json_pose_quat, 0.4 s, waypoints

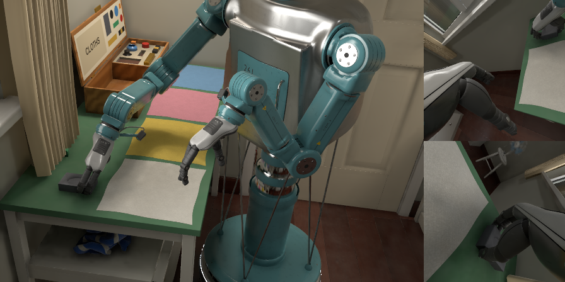R 603 -153 741, 26 -27 -93, 73 69 0, 50, tips 16 13 124, 21 78 125, 4 78 125. L 431 116 879, 0 0 -100, -100 0 0, 96, tips 15 12 123, 21 -106 124, 4 -106 125. Base. Camera 1007 787 1493, -57 -64 -52, -77 63 7
{"right": {"position": [0.603, -0.153, 0.741], "rotation": [0.176, 0.387, 0.902, -0.076], "gripper": 0.050, "thumb": [0.016, 0.013, 0.124], "index": [0.021, 0.078, 0.125], "middle": [0.004, 0.078, 0.125]}, "left": {"position": [0.431, 0.116, 0.879], "rotation": [0.000, 0.707, -0.707, -0.001], "gripper": 0.096, "thumb": [0.015, 0.012, 0.123], "index": [0.021, -0.106, 0.124], "middle": [0.004, -0.106, 0.125]}, "base": [0.000, 0.000, 0.000]}

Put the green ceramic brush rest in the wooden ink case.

{"right": {"position": [0.606, -0.149, 0.739], "rotation": [0.177, 0.386, 0.902, -0.074], "gripper": 0.034, "thumb": [0.016, 0.046, 0.116], "index": [0.020, 0.057, 0.121], "middle": [0.004, 0.067, 0.122]}, "left": {"rotation": [0.000, 0.707, -0.707, 0.000]}}
